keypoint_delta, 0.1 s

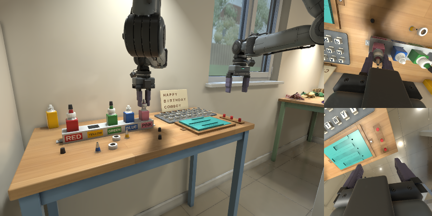R 387 88 839, 0 100 0, 95 0 31, 94. L -84 152 756, 0 100 0, -85 0 -52, 30. Base. Camera 269, 0 22 98, 100 -2 0

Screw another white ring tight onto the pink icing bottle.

L500501500506500504494500496 B500500500
